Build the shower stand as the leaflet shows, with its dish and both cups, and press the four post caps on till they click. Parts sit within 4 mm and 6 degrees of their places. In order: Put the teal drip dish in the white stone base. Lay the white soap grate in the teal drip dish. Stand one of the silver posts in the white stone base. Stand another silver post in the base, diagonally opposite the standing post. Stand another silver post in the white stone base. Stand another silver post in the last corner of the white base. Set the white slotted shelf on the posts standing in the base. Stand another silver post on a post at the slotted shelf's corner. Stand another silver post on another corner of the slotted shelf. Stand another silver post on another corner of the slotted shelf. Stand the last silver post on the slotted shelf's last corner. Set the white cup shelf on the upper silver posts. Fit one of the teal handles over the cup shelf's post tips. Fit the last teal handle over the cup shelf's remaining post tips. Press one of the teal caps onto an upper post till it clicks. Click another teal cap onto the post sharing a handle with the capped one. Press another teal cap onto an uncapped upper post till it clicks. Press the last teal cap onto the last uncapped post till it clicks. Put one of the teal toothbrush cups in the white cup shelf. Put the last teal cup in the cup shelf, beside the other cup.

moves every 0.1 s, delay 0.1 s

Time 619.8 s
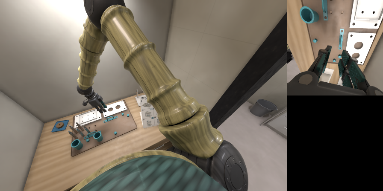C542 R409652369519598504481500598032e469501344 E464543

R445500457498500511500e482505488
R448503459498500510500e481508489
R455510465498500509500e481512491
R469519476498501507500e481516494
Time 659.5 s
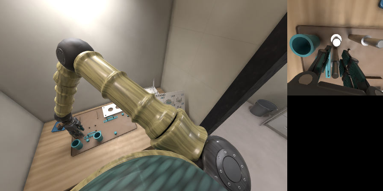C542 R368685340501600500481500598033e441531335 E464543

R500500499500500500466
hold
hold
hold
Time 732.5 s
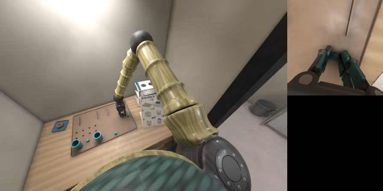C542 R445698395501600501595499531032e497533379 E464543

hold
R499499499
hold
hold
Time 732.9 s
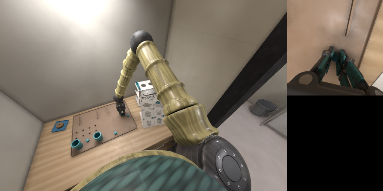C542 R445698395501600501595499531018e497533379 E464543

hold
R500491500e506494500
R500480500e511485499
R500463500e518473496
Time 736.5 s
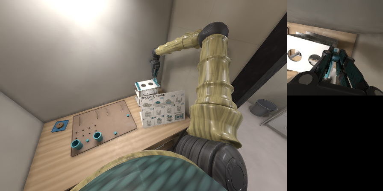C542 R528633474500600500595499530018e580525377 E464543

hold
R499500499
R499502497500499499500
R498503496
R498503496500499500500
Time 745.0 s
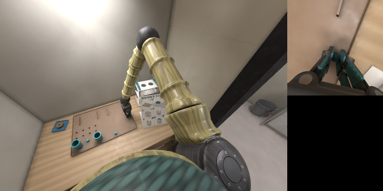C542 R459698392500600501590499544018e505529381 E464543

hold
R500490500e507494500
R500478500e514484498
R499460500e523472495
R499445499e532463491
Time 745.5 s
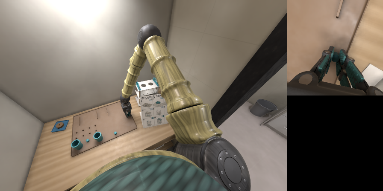C542 R459692392500600501590499544018e510523379 E464543

R499435499e539458488
R500431500e543459486
R502431502e545462484
R507432506e548466483
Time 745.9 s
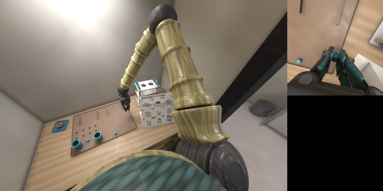C542 R460664392500600501590499543018e527504373 E464543

R518437514e555473485
R531446523e560482489
R543462532499502499500e561493492
R551476539500503499500e558502495
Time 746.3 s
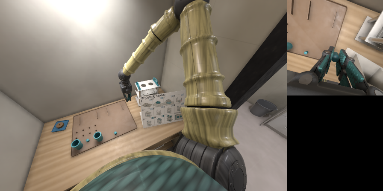C542 R469639400500600501590500543018e552496367 E464543

R554485541500503499500e554507496
R556488542500503499500e550509496
R556490541500504499500e546511495
R557490542500504499500e543512494
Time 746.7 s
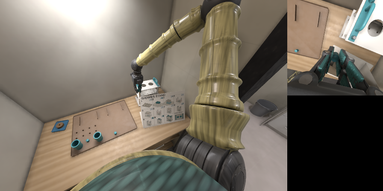C542 R493632417500600500592500539018e575500365 E464543

R556490542500503499500e539513494
R556490542500503499500e536514495
R553490540501503499500e530513495
R547492535501502499500e524512496
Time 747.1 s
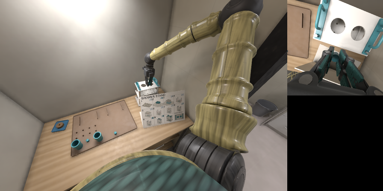C542 R517627434500600499594500534018e591506362 E464543

R540493530500502499500e518511498
R533497525e513510500
R524507518e508511503
R517515512e503511505
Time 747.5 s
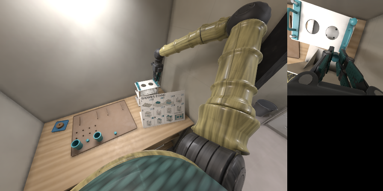C542 R533625446500600499595500532018e598512362 E464543

R509519506501500499500e500510506
R503519502
R500511499
hold
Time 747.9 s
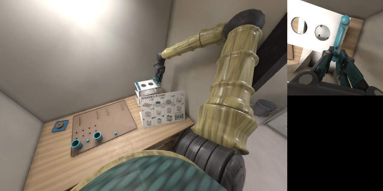C542 R537633449501600500595499532018e598515364 E464543

R499499499
hold
hold
R500501498
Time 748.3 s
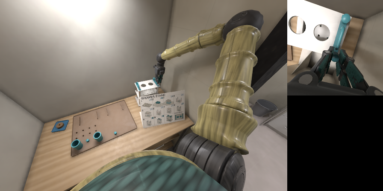C542 R537633449501600500595499532018e597515365 E464543

R500502496
R500502495
R500503495
R500504496
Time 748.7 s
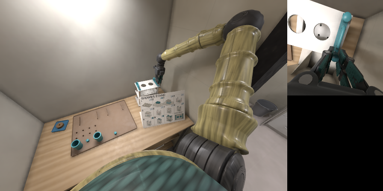C542 R537634447501600500595499532018e598515364 E464543

R500505498
R500505499
R499505500
R499505500
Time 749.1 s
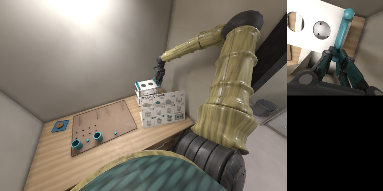C542 R537637447501600500595499532018e597516365 E464543

R499505499
R500505499
R500505499
R500505499
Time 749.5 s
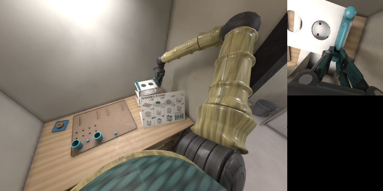C542 R537639447501600500595499532018e597516366 E464543

R499505499
R499506499
R500508499e501506503
R501510500
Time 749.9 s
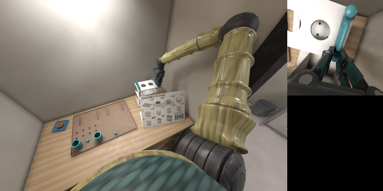C542 R537640447501600500595499532018e597517367 E464543

R501513500
R500514499
R500501500
hold
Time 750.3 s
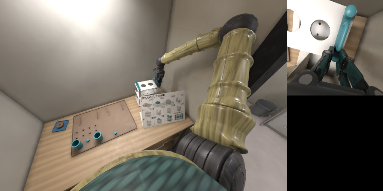C542 R537641448501600501595499532018e597517367 E464543

hold
hold
hold
hold
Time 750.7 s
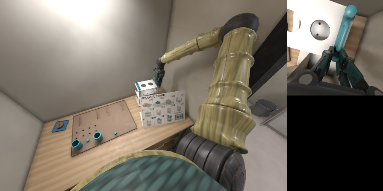C542 R537640447501600500595499532018e597517366 E464543

hold
R500500500
hold
hold
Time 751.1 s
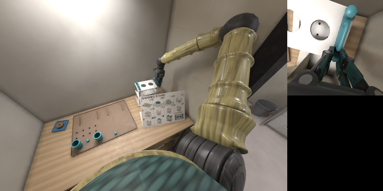C542 R537640447501600500595499532018e597517366 E464543

hold
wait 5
R500499500500500500514
hold
hold
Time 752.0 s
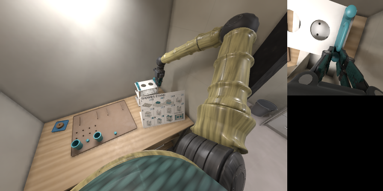C542 R537641447501600500595499532032e597517366 E464543

R499499499
R499495499
R499487498
R496474496
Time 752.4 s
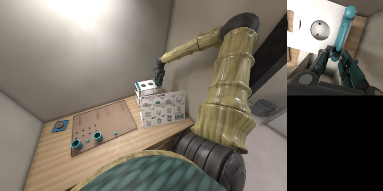C542 R537638447501600500595499532032e597516365 E464543

R489460492e502481487
R475459484e496478488
R457476472e483478495
R445496465500499499500e472481502
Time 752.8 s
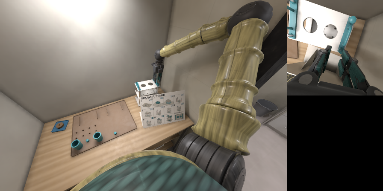C542 R526624440501600500595499532032e594507361 E464543

R441510462499498500500e465486507
R441515462e462489509
R443515462500498501500e459491510
R444516463e456492510
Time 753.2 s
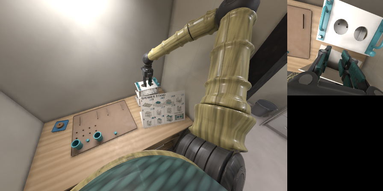C542 R502630425501600500594499535032e578500364 E464543

R443517462500498501500e453493509
R443516461e451494507
R443516458500498501500e448495505
R446516457e447496503
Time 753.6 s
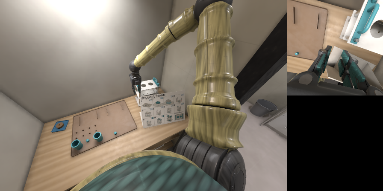C542 R478637408501600501593498537032e555497367 E464543

R449516456499498501500e447496501
R451516454499498501500e446497499
R452517451500498501500e445497495
R456517447500498501500e444497491
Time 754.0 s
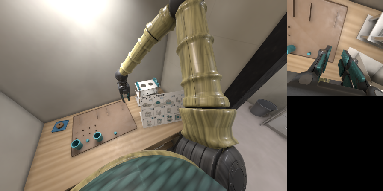C542 R456645388501600501592499539032e530495366 E464543

R460515445500498501500e445496487
R466515441500498501500e444495482
R473515438499498500500e445494477
R480517441499498500500e448495476
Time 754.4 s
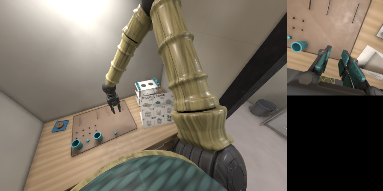C542 R441652364501600501591499542032e505492358 E464543

R488520453e453499479
R494524467e459505483
R497528479e463511488
R499530487e467515493
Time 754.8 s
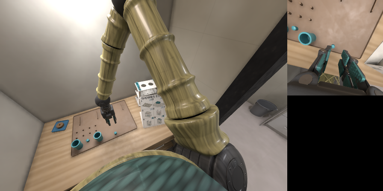C542 R437662348501600501590498543032e486494350 E464543

R499530492
R499531495
R500532497
R500531499
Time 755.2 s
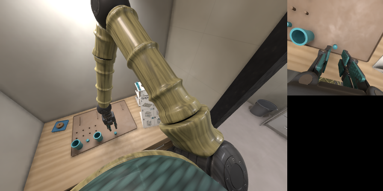C542 R437676346501600501590499543032e471503348 E464543

R500532500
R500529500
R500525499
R500517500
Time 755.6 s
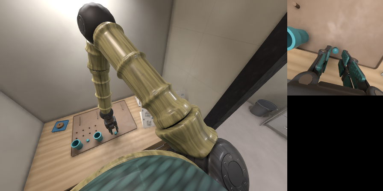C542 R437689346501600500590499543032e460512345 E464543

R500508499
hold
hold
hold
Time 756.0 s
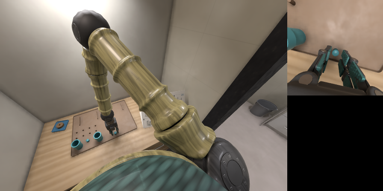C542 R437691345501600501590499543032e457514344 E464543

R500508501
R500516502
R500519501
R500517500
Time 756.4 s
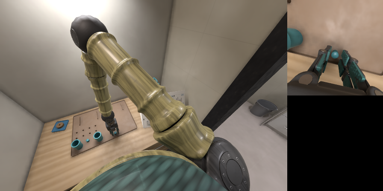C542 R437696346501600501590499543032e453519343 E464543

R501510500
hold
hold
R500500500500500500468
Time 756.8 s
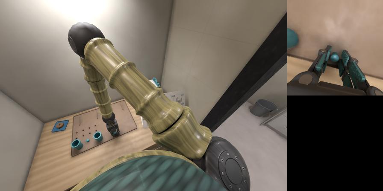C542 R437699346501600501590499543032e451521342 E464543

hold
hold
hold
hold
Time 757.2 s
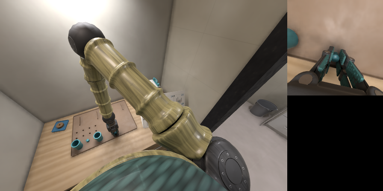C542 R437699346501600501590499543018e451522343 E464543

hold
R500490500
R500478499e516480504
R500461499e532466510
R500448500e548457516
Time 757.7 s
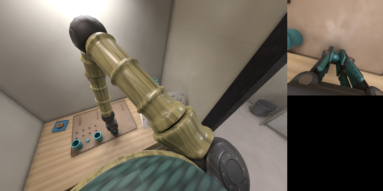C542 R437690346501600501590499543018e458513343 E464543

R501439504500499500500e564454521
R503436509e574457523
R508439521e582466528
R513445535499501500500e584476530
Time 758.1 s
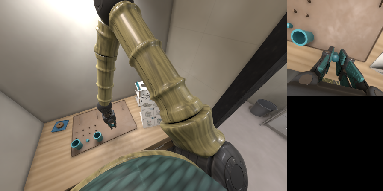C542 R439663351501600502590499544018e486494351 E464543

R518459548e579490531
R521470557500502500500e571500528
R523478562
R524481562500502500500
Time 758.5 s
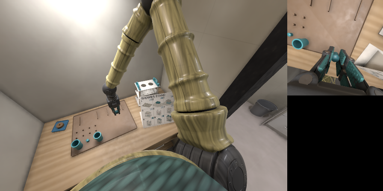C542 R447648373500600501591500542018e518493363 E464543

R524483562500503499500e549510517
R524483562501503499500e544512514
R524483563501503499500e540512512
R523483563501503500500
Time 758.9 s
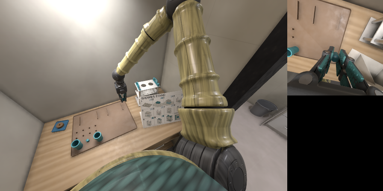C542 R458640400501600500593499538018e539498369 E464543

R523483562501502500500
R523483561501502499500e525515509
R524483563501503499500
R524483563
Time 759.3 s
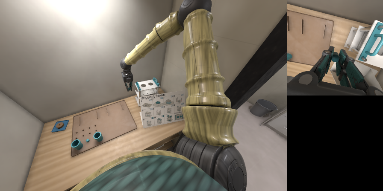C542 R469632427501600500594499535018e551505373 E464543

R522484558500502500500e512515508
R519485552e509516509
R516489543501501499500e504514507
R514493536
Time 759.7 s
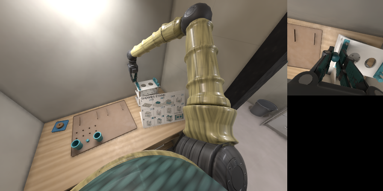C542 R477626450500600499594500533018e555512377 E464543

R510504526
R506512518
R502518509
R500518503
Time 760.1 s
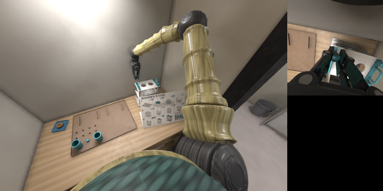C542 R481630458501600500595499533018e553517380 E464543

R499511500
hold
R500499499
hold
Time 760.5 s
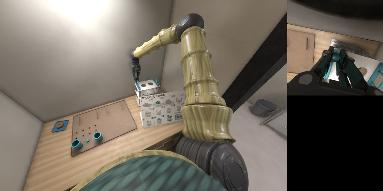C542 R481633459501600500594499533018e552518381 E464543

R500500499
R499501498
R499503496
R499503495
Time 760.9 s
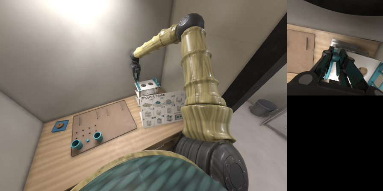C542 R481634458501600500594499533018e552518380 E464543

R499503495
R499504496
R500505498
R500505499
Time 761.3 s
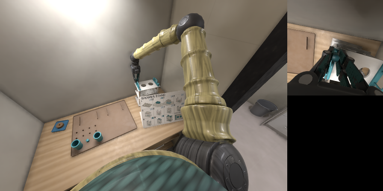C542 R480636457501600500594499533018e552518381 E464543

R500505499e503505502
R499505499e502505502
R500505499
R499505499
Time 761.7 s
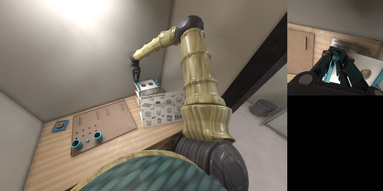C542 R480638456501600500595499533018e552520381 E464543

R499505499
R499505500
R500505500
R500505499
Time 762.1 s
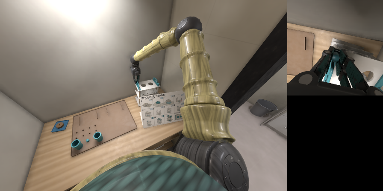C542 R480640457501600500594499533018e552521382 E464543

R500507499
R500510499
R501512499
R501514500
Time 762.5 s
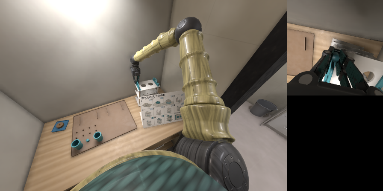C542 R480641457501600501594499533018e551521383 E464543

R500501501
R500501500
hold
hold
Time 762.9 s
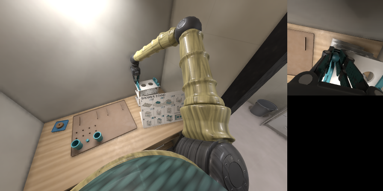C542 R480641457501600500595499533018e551520382 E464543

hold
hold
R500500500
hold
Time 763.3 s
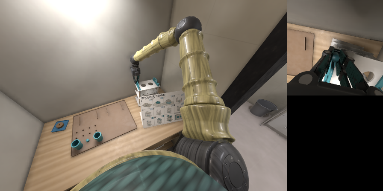C542 R480641457501600500594499533018e551520382 E464543

hold
hold
R499500499500500500514
hold
hold
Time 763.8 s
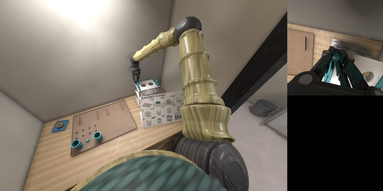C542 R480641457501600500595499533029e551521382 E464543

R500499500
hold
R500494499
R500486498
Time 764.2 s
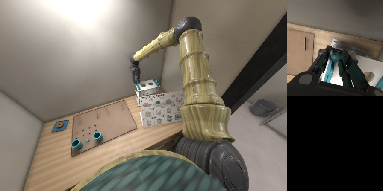C542 R480640457501600500594499533032e551520382 E464543

R495476491500501500500
R486468480
R474477467500503500500e493477488
R464497455500507500500e482481491
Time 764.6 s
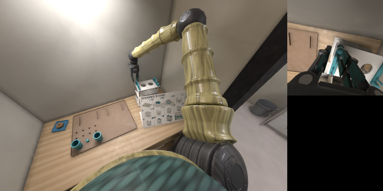C542 R474630449500600500595499530032e551511377 E464543

R460513449500510500500e471484492
R459517448500511500500e465484491
R460517447499512500500e462486491
R459516447499514501500e458487490
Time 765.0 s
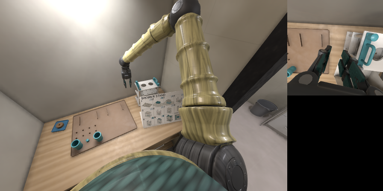C542 R457636427501600501599499514032e536504373 E464543

R459517447499515501500e454488487
R460517448499515500500e452489485
R461517448500516500500e450491483
R460517448500517500500e448492480
